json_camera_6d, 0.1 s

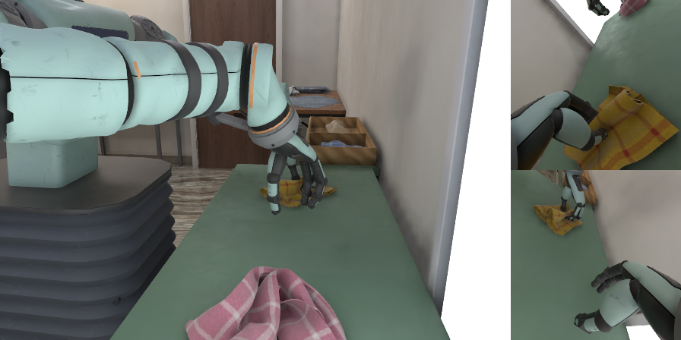R 53 47 558, -4 96 26, 80 -13 59, 46, tips 13 10 104, 18 69 105, 3 69 105. L 99 34 839, 1 96 28, -65 -21 73, 4, tips 13 -34 102, 18 -50 104, 3 -51 104. Base. Camera 297, -1 -96 -29
{"right": {"position": [0.053, 0.047, 0.558], "rotation": [-0.599, -0.229, 0.768, 0.800, -0.129, 0.586], "gripper": 0.046, "thumb": [0.013, 0.010, 0.104], "index": [0.018, 0.069, 0.105], "middle": [0.003, 0.069, 0.105]}, "left": {"position": [0.099, 0.034, 0.839], "rotation": [-0.759, 0.193, -0.621, -0.651, -0.206, 0.731], "gripper": 0.004, "thumb": [0.013, -0.034, 0.102], "index": [0.018, -0.050, 0.104], "middle": [0.003, -0.051, 0.104]}, "base": [0.000, 0.000, 0.000]}

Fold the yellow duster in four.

{"right": {"position": [0.053, 0.047, 0.557], "rotation": [-0.599, -0.228, 0.768, 0.800, -0.129, 0.586], "gripper": 0.046, "thumb": [0.013, 0.011, 0.104], "index": [0.018, 0.068, 0.105], "middle": [0.003, 0.069, 0.105]}, "left": {"position": [0.098, 0.022, 0.837], "rotation": [-0.760, 0.199, -0.619, -0.650, -0.214, 0.729], "gripper": 0.000, "thumb": [0.014, -0.039, 0.101], "index": [0.018, -0.046, 0.102], "middle": [0.003, -0.050, 0.103]}, "base": [0.000, 0.000, 0.000]}
